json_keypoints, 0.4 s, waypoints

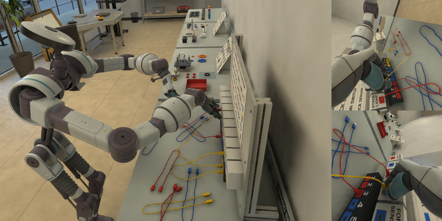R 907 117 1038, 63 2 -78, 4 100 6, 0, tips 23 44 153, 26 72 155, 9 56 79. L 682 196 1079, 64 -5 -77, 0 100 -6, 9, tips 21 -37 153, 23 -78 155, 9 -54 93. Base. Camera 837 -1181 1830, -15 85 -50, 99 14 -6
{"right": {"points": [831.1, 114.1, 1131.4, 906.5, 106.9, 1037.7, 907.3, 126.8, 1039.0], "thumb": [22.8, 43.6, 153.2], "index": [25.6, 72.4, 154.6], "middle": [9.0, 55.5, 78.7]}, "left": {"points": [605.1, 201.8, 1171.0, 682.0, 210.2, 1078.2, 682.0, 181.8, 1079.9], "thumb": [21.3, -37.4, 153.2], "index": [23.3, -78.5, 154.5], "middle": [8.7, -54.2, 93.0]}, "base": [0.0, 0.0, 0.000]}

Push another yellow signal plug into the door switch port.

{"right": {"points": [829.7, 113.8, 1128.8, 905.3, 106.5, 1035.4, 906.1, 126.4, 1036.6], "thumb": [24.1, 65.4, 146.0], "index": [28.0, 51.8, 146.7], "middle": [9.0, 54.7, 79.3]}, "left": {"points": [608.2, 201.9, 1170.1, 684.5, 209.9, 1076.8, 684.5, 182.7, 1078.5], "thumb": [21.4, -37.5, 153.2], "index": [23.9, -77.8, 154.4], "middle": [8.7, -53.7, 92.6]}, "base": [0.2, 0.2, 0.000]}
